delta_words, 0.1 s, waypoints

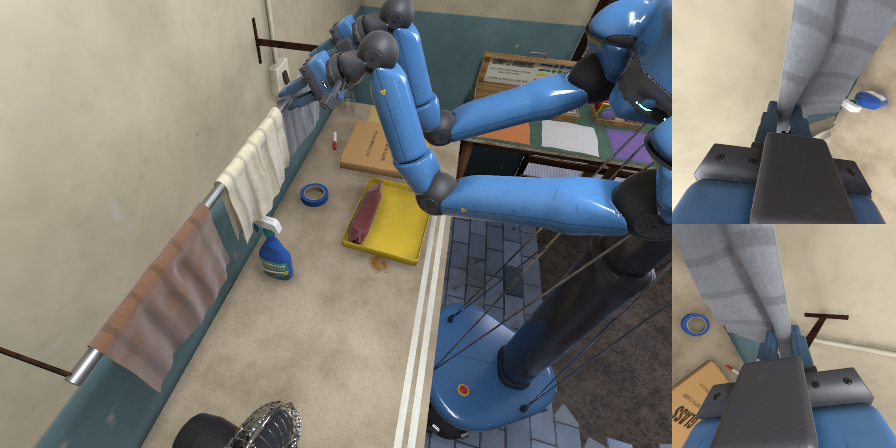R -49 403 924, -81 53 24, -51 -85 15, 22. L -106 402 727, -82 52 24, 50 85 -15, 21. Base. Camera 1845, -1 75 66, 100 1 0

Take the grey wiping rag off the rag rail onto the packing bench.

R right 4 up 4 near 1 tipleft 1 close 3 L right 4 up 1 near 2 tipaway 0 close 1 B500500500
